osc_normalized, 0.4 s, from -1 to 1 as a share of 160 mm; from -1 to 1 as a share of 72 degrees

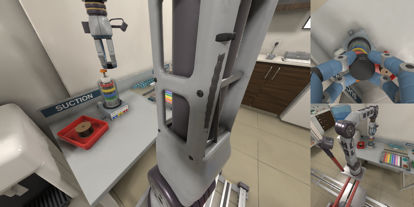R 721 -112 252, 1 -1 -100, -84 54 -1, 15, tips 19 -15 145, 18 16 145, -18 16 145, -18 -16 145. Base. Camera 304 120 358, 51 -65 -57, -79 -61 0

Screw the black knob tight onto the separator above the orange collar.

[0.150, 0.108, 0.034, -0.001, -0.005, 0.089, 1.00, 0.000, -0.041, 0.029, 0.000, 0.038, 0.038, 0.000, 0.038, 0.038, 0.000, -0.043, 0.037, 0.000, 0.000, 0.000]
